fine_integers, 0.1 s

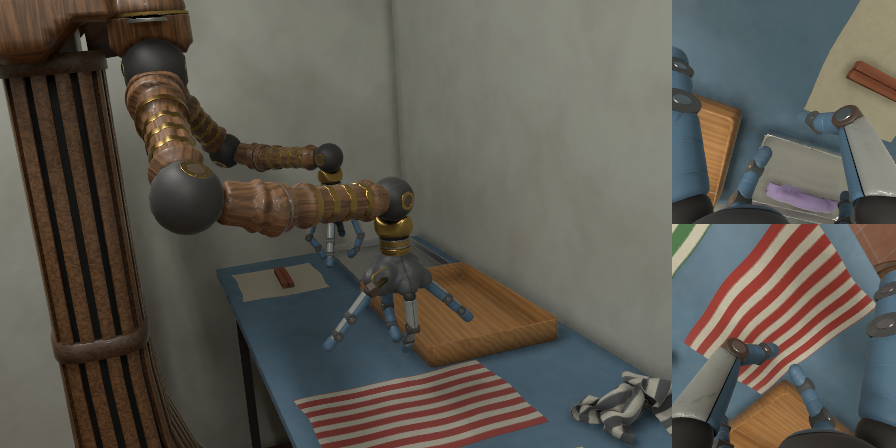R 462 -508 148, 0 0 -100, -1 100 0, 28, tips 0 -24 179, 146 0 158, 0 23 179, -146 0 157. L 541 177 118, 0 0 -100, -91 41 0, 60, tips 0 40 179, 146 0 158, 0 -40 179, -146 0 157. Base. Camera 20 -1670 725, 26 93 -26, 95 -29 -8
46227,-50809,14755,-104,31396,70,2792,0,-2415,17923,14573,-11,15788,-29,2337,17867,-14600,1,15748,54074,17717,11819,17072,-26364,-20,6046,0,3995,17868,14591,3,15771,-31,-4011,17851,-14619,-1,15722,0,0,0

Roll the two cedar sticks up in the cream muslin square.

46178,-50734,14820,-107,31410,25,2773,0,-2475,17899,14603,-12,15762,-29,2326,17870,-14606,2,15742,54022,17789,11842,17071,-26364,24,6088,0,3980,17864,14621,3,15744,-30,-3976,17823,-14612,-1,15729,-522,-345,846
